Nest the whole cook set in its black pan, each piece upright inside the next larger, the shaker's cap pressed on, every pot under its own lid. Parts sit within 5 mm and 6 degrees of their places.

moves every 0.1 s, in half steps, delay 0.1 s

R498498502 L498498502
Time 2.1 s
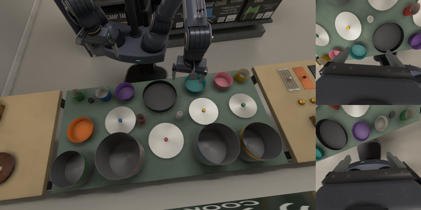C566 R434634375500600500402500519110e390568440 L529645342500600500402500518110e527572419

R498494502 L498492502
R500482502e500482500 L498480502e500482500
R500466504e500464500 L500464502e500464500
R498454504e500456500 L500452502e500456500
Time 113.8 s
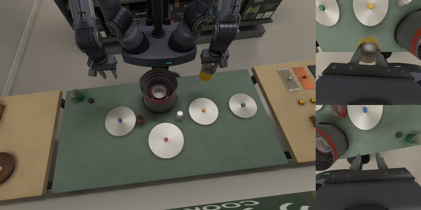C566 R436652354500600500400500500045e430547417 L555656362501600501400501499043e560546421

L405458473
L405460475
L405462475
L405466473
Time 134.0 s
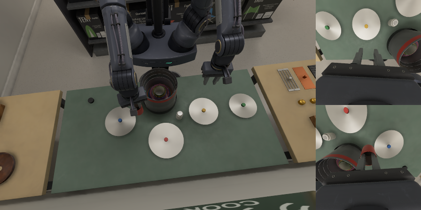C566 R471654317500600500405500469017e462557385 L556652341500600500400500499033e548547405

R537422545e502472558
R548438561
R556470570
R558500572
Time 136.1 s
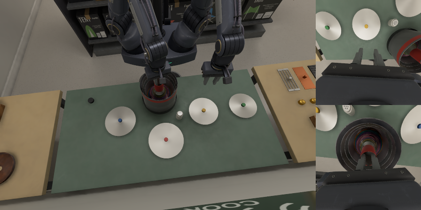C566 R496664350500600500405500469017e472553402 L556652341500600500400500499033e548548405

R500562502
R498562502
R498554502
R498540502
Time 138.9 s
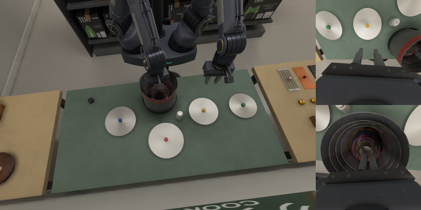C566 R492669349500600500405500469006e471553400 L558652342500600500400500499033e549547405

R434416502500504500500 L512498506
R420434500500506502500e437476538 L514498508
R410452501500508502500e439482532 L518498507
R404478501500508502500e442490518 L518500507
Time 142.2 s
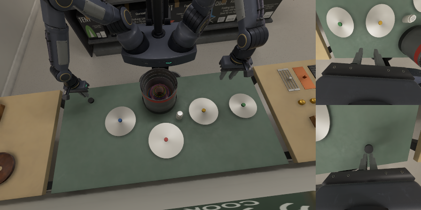C566 R387691349500600500400500500006e417566378 L576652348500600500400500499033e558547409

R500510502
R498514502
R498518502
R500524500
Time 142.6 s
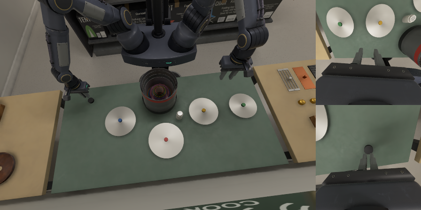C566 R386694349500600500400500500023e416568377 L576652348500600500400500499033e558547409

R500528500
R500528502
R500526502
R500524502
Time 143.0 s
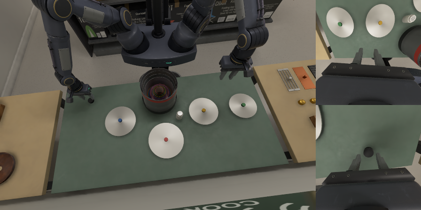C566 R386700349500600500400500500046e414572373 L576652348500600500400500499033e559547409

R500520500
R500518502
R500514502
R500512502
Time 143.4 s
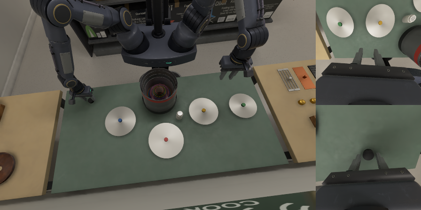C566 R386704349500600500400500500046e412575371 L576652348500600500400500499033e559547409

R500508500
hold
R502500502
hold
hold
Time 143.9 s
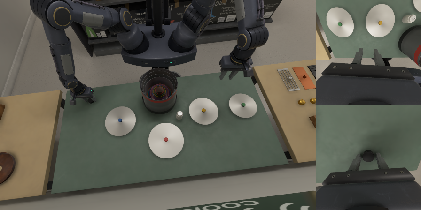C566 R386706349500600500400500500046e411576370 L576652348500600500400500499033e559547409

R500498502500500500460
R500498502500500500460
R500498502500500500460
R500498502500500500460
R500498502500500500490
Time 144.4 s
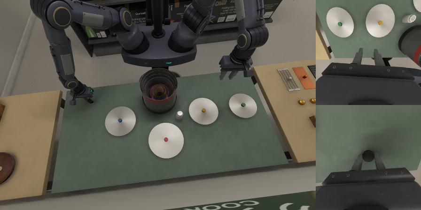C566 R386706349500600500400500500035e411576370 L576652348500600500400500499033e559547409

R500498502500500500490
R500498502500500500490
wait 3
R502500500
hold
hold
R500498502
hold
R508490500
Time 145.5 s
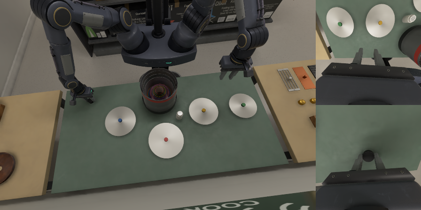C566 R386706349500600500400500500035e412576370 L576652348500600500400500499033e558547409

R524474497
R546456491
R564440486
R576436484
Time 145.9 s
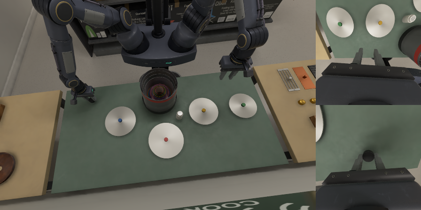C566 R393699347500600500400500500035e420569373 L576652348500600500400500499033e558547409

R586438482
R587442480
R589444479e573466526
R591446479
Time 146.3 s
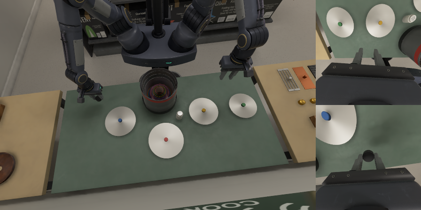C566 R412686343500600500400500500035e436560379 L576652348500600500400500499033e558547409

R591448479
R591448477
R591448477
R591450479
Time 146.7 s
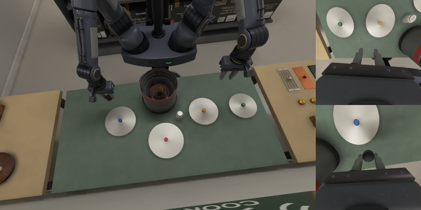C566 R432674337500600500400500500035e448555386 L576652348500600500400500499033e558547409

R593450479
R591452479e549494525
R595454477
R595456477498500500500
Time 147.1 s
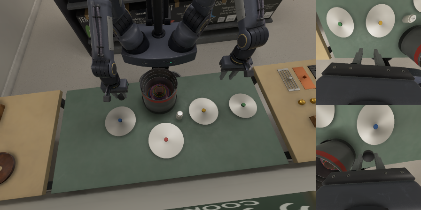C566 R453663332500600500400500500035e459553392 L576652348500600500400500499033e559547409

R595460479
R597462479
R597466477
R599470477e552518495
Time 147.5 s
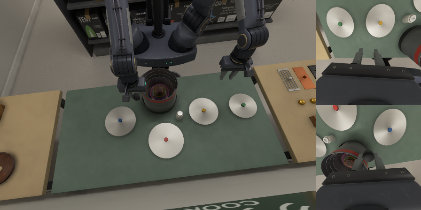C566 R474655327500600500400500500035e469555393 L576652348500600500400500499033e559547409

R599474477e556524490
R601484477
R601500477
R591524477
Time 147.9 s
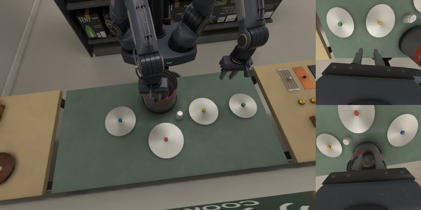C566 R494650322499600500400499500035e478559392 L576652348500600500400500499033e558547409

R582550482
R564574484
R544592489
R526594495e535550471
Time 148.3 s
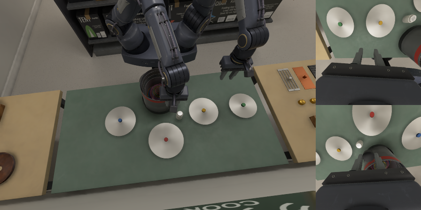C566 R513661317499600500400499500035e489570385 L577652348500600500400500499033e559547409

R512586498e527544477
R504572500e519536479
R500552502
R498532502
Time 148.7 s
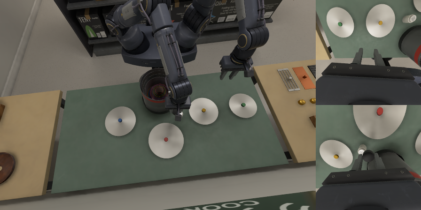C566 R517680316500600500400500500035e495579379 L577652348500600500400500499033e559547409

hold
hold
hold
R498498502
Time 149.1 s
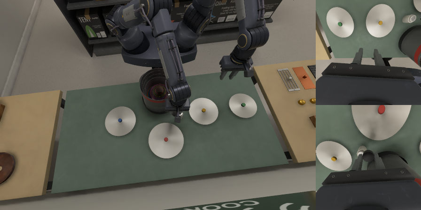C566 R517684316500600500400500500035e496581378 L576652348500600500400500499033e559547409

hold
R496498502
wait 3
R514504508
R530508513
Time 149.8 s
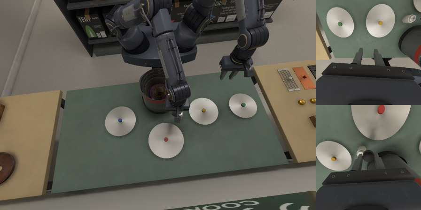C566 R517684316500600500400500500035e496582378 L576652348500600500400500499033e558547409

R532510515
R526508513
R514508508
R502508502
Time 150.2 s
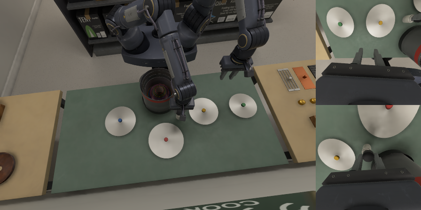C566 R523686319500600500400500500035e499584379 L577652348500600500400500499033e558547409

R498508500
R498510502
R498510502
R498510502
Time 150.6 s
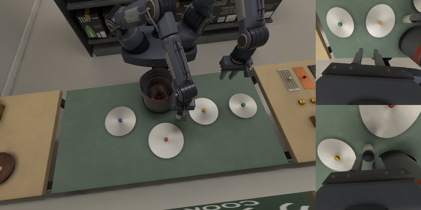C566 R524688319500600500400500500035e500585379 L576652348500600500400500499033e558547409

R498516502
R498520502
R498518502
R498514502
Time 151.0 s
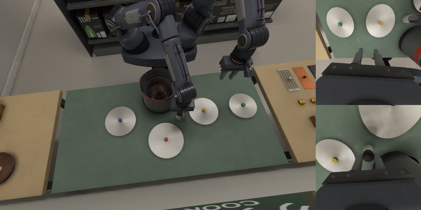C566 R524692319500600500400500500035e500587378 L576652348500600500400500499033e558547409

hold
hold
R498514502502500500500
hold
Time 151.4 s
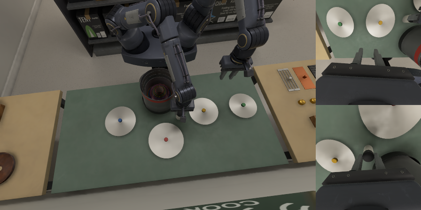C566 R524692319500600499400500500035e500587377 L576652348500600500400500499033e558547409

hold
R498484502
R498454502
R498422502
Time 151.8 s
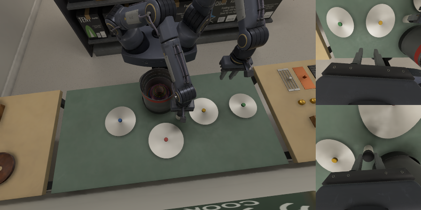C566 R524690319500600500400500500035e499585378 L577652347500600500400500499033e558547409

R496406504e487456528
R496398502
R496400504
R494396504
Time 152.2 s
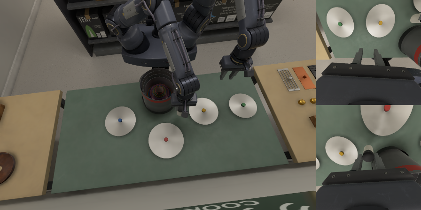C566 R524670319500600500400500500035e495575384 L577652348500600500400500499033e558547409

R492398508
R486400512
R479404521
R463420537e469456543
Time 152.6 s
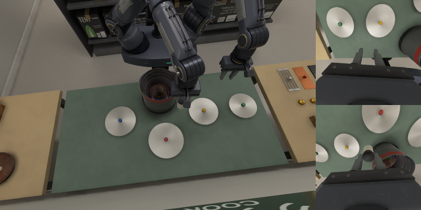C566 R522650320500600500400500500035e491568389 L576652348500600500400500499033e558547409

R449434551
R440468562
R436500564
R440520560
